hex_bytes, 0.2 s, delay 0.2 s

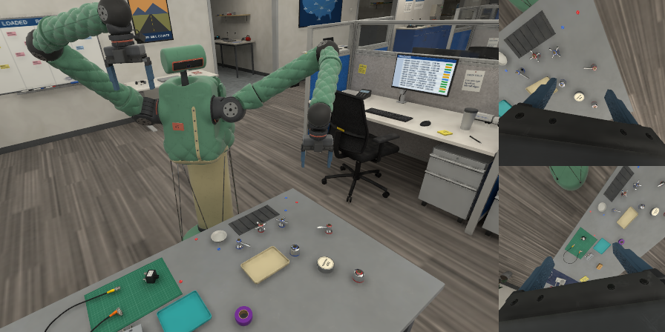R -384 198 920, 0 100 0, 100 0 -10, 110. L 236 566 998, 0 100 0, 99 0 -11, 91. Camera 902, -3 49 87, 100 6 0

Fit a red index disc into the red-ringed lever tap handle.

8097F77FC8008008010009C57307FB8037F99CECCF
